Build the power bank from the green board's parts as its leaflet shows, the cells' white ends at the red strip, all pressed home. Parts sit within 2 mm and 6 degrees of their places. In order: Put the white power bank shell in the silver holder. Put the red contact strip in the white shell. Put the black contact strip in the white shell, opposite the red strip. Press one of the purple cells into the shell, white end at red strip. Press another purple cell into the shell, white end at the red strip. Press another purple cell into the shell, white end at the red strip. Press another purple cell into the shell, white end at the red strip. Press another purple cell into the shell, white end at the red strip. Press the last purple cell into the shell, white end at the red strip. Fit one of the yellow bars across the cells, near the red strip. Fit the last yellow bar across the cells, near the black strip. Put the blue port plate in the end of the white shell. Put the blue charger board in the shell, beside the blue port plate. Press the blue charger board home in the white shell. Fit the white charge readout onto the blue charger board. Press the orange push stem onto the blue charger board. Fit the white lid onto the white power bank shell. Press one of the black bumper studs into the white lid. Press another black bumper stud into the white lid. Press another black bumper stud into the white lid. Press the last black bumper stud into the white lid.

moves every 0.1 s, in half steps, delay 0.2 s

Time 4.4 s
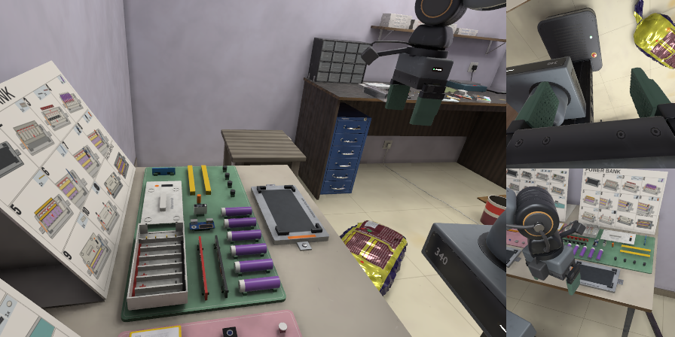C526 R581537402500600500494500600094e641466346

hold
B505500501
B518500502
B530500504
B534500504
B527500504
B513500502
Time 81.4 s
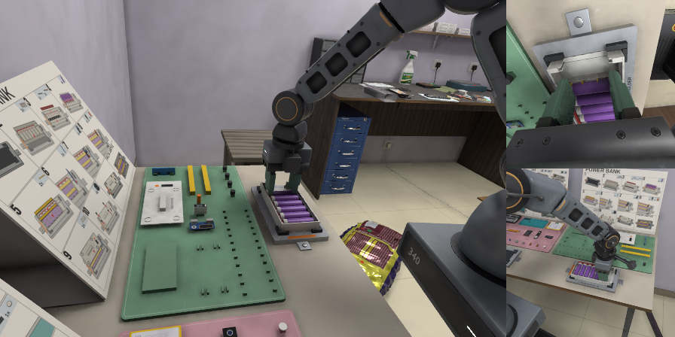C526 R525588408500600500597500523046e577479378

R449468512500500500476
R424478518
R408490521
R401498520
R401502520
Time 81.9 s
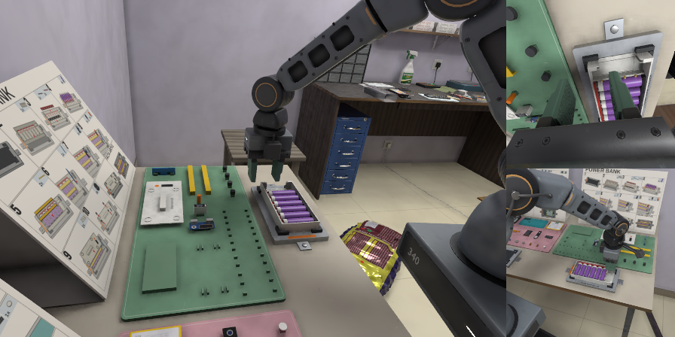C526 R509582412500600500597500522039e570485379

R403508521
R408516521
R426524518
R449526512
R475522505
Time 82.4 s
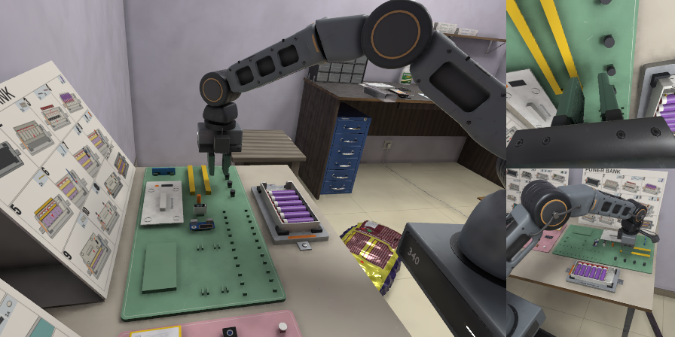C526 R484585417501600500597499522022e555505384

R492516501
hold
R500502500
hold
hold
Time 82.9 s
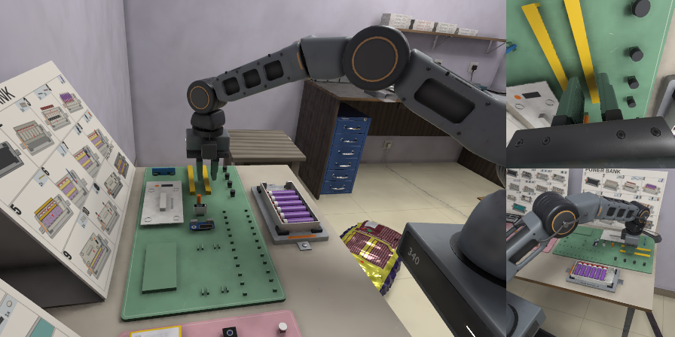C526 R480589418500600500597500522022e553510385

hold
R500504500
R500508500
R500512500
R500512500
R500510500
R500506500
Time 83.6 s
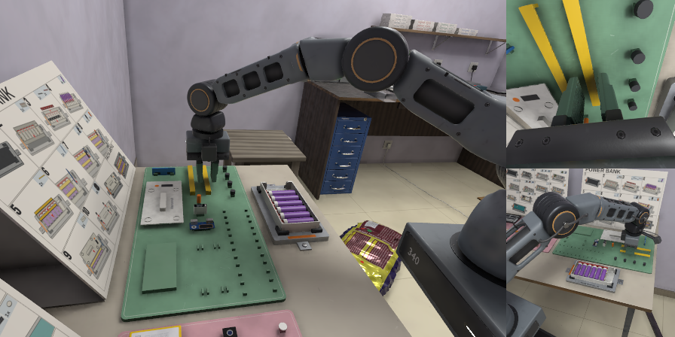C526 R480591418500600500597500522022e552511385

hold
R500502500500500500478
hold
R500500500
hold
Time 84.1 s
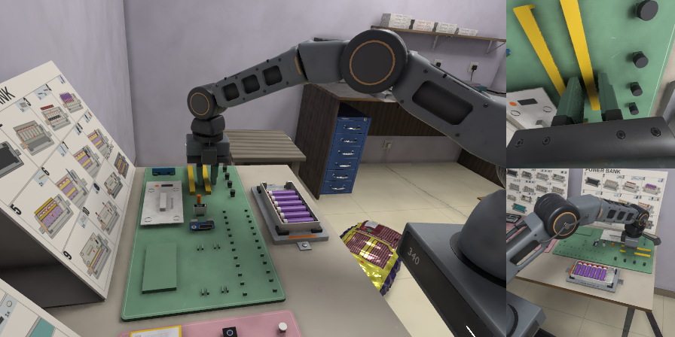C526 R480592418500600500597500522022e552511385

hold
hold
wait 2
R500486500
R504472498
R517458488
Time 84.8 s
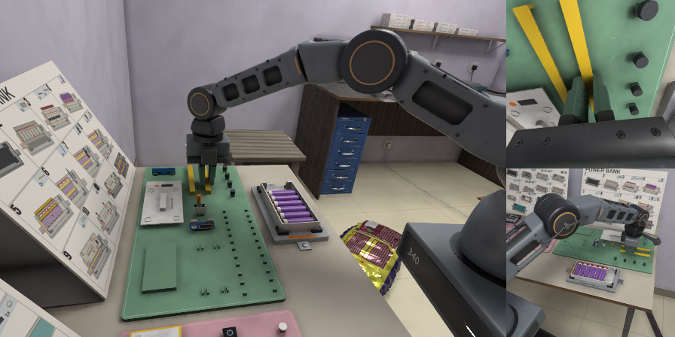C526 R480592418500600500597500522011e552511385

R536454475
R556458460
R572468450
R580480446
R584486444
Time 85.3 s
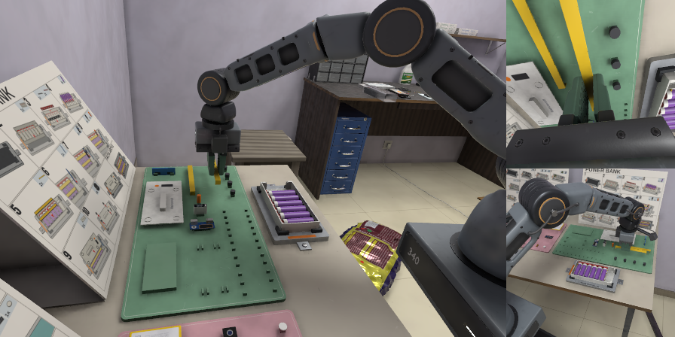C526 R490581411499600500597501523011e562493379

R582492443
R582498443
R581506445
R577510447
R562516455
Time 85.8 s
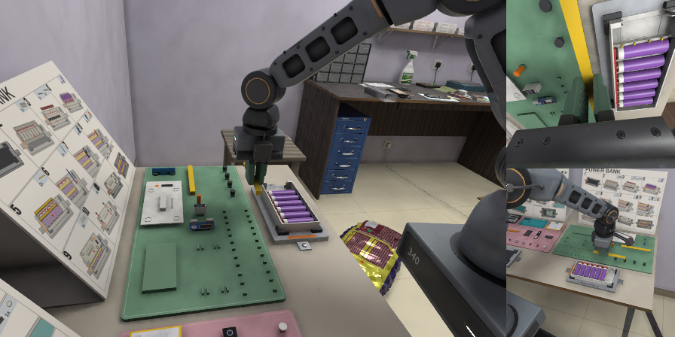C526 R513579396499600500597501523011e577477370

R544522471
R523522485
R507514495
R500506500
R499502502
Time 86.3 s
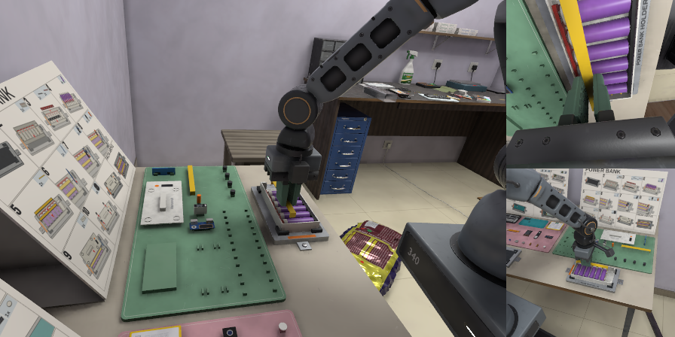C526 R525584387500600500597500522011e582474367

hold
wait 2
R501504498
R500510497
R498514499
R500518500
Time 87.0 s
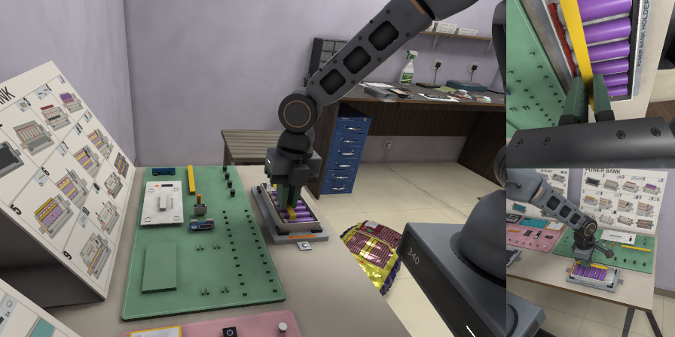C526 R525585387500600500597500522011e581475368

R500516500
R500514500
R500512500
R500516500
hold
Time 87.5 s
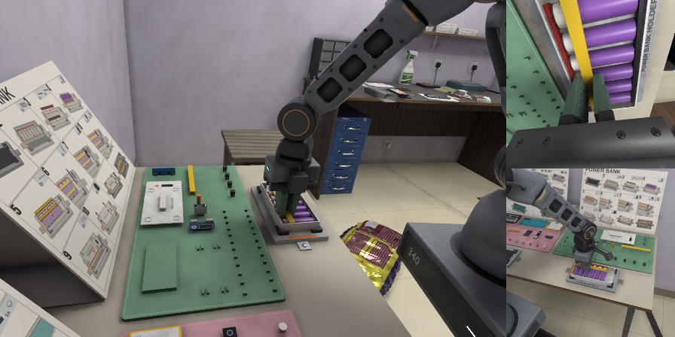C526 R525588387500600500597500522011e579476368

hold
R501508498
R501502498500498500510
R501500498500498500508
hold
hold
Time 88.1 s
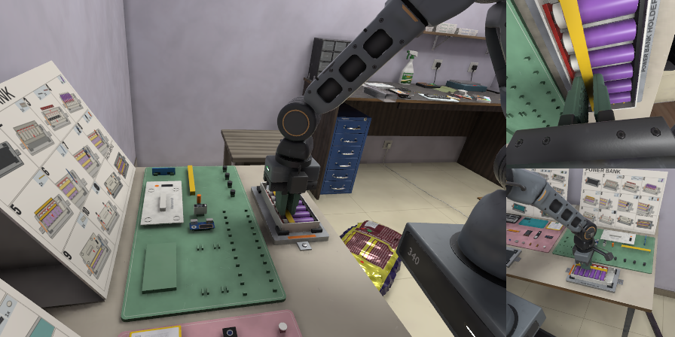C526 R525588387500600500597500523011e579476368

hold
hold
R500498500
R499486502
R492474504500500500503
R472472516
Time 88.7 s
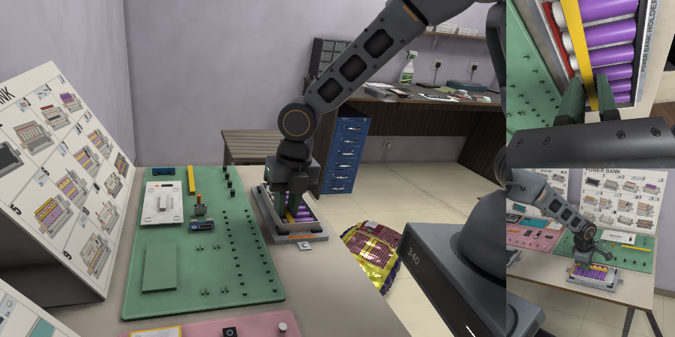C526 R525588387500600500597500523019e580475368

R449474528
R434482537
R427488539
R425494542
R425496542
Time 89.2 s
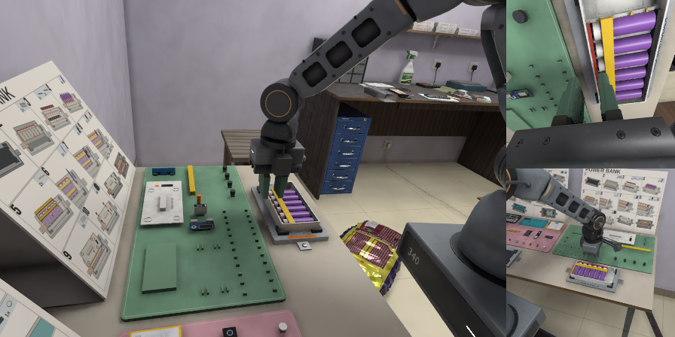C526 R511581394500600500597500523022e574479371

R425500542
R423504541
R423508541
R422510542
R425514542
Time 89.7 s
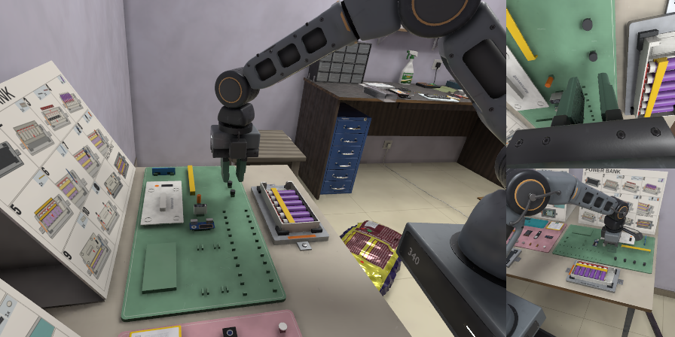C526 R492580405500600500597500523022e560494378

R427520539
R441526532
R458532523
R480526512
R493516505
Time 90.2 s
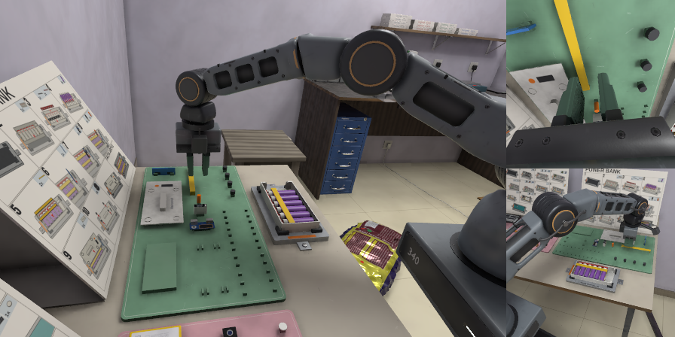C526 R473587415500600500597500523022e549518384

R499506502
R498502499
hold
hold
hold
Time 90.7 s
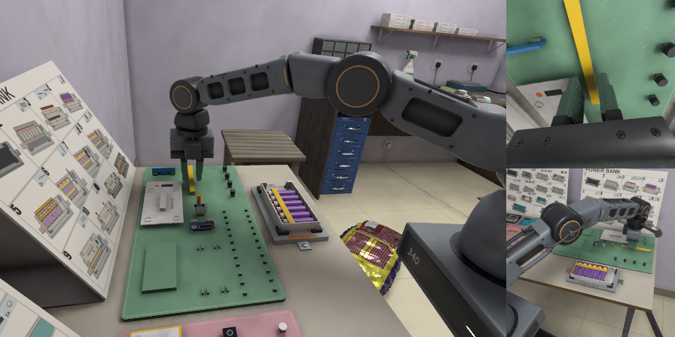C526 R472589416500600500597500523022e548520384

R500504500500502500500
R500508500
R500512500
R502512501
R502510501
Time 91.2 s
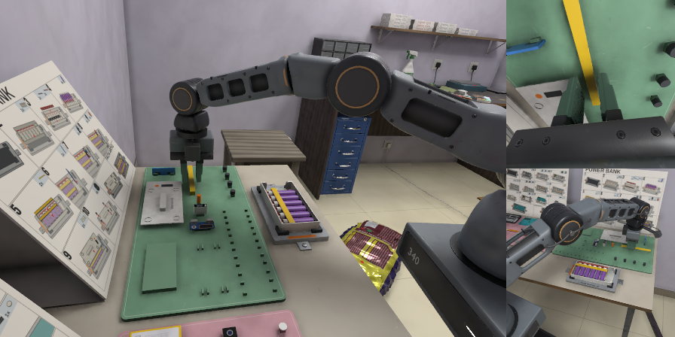C526 R472590416500600500598500522022e548521384

R500508500
hold
hold
R500500500500500500478
hold
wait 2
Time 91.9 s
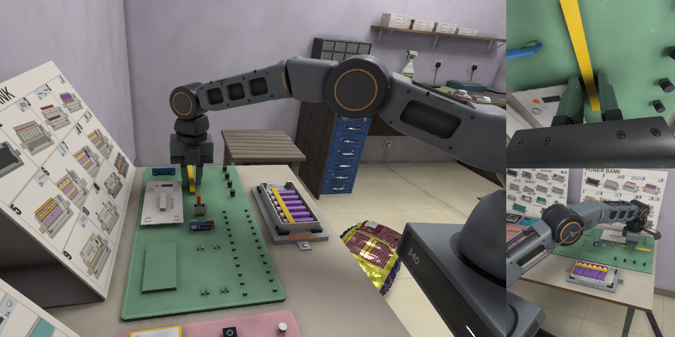C526 R472592416500600500598500522022e547522384

hold
hold
hold
hold
R500486500
R504470498
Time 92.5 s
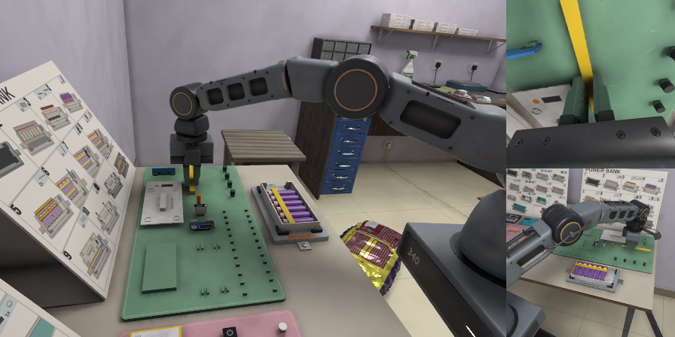C526 R472592416500600500598500522011e547522384

R520458491
R541454482
R564458472
R583468464
R592476459
